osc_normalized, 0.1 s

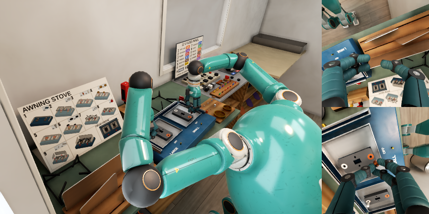R 441 -13 135, -6 0 -100, -99 8 6, 0, tips 0 -8 144, 12 12 148, -12 -2 142. L 331 391 224, 0 0 -100, 25 97 0, 20, tips 0 19 129, 12 -18 131, -12 -18 131. Base. Camera -137 725 752, 62 -56 -55, -64 -76 5

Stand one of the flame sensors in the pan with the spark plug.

[-0.026, 0.147, 0.001, 0.000, 0.000, 0.000, 1.00, 0.000, 0.000, 0.000, 0.000, 0.000, 0.000, 0.000, 0.000, 0.000, 0.000, 0.000, 0.000, 0.000, 0.000, 0.000, 0.67, 0.000, 0.000, 0.000, 0.000, 0.000, 0.000, 0.000, 0.000, 0.000, 0.000, 0.000, 0.000]
